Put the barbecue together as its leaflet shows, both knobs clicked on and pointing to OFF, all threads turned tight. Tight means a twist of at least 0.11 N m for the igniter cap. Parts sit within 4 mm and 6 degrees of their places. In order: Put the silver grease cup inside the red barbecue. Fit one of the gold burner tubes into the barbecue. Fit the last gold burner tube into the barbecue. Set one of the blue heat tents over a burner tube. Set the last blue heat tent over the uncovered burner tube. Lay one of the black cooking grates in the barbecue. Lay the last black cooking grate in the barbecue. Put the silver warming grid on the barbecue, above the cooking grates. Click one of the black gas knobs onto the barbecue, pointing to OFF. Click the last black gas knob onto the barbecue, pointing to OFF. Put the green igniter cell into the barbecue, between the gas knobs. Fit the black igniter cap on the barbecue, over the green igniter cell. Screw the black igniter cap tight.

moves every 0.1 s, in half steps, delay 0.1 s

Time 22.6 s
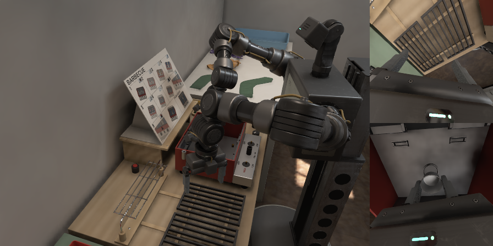C532 R531688516500600500515500599049e539591571 L514668425500600500592500540110e558582384

hold
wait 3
R500508500
R500518500
R500526498500500502500
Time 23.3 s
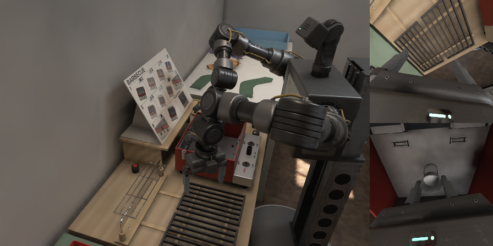C532 R530689516500600500515500599049e539592571 L514668425500600500592500540110e558582384

R500528498
R500530498498500502500
R498530498
R498532500500500502500
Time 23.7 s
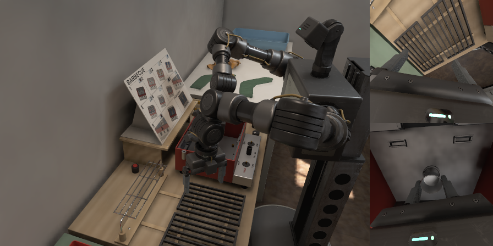C532 R530695515499600500515500599049e537597570 L514668425500600500592500540110e558582384

R500532500
R500528500
R502522500
R500512500
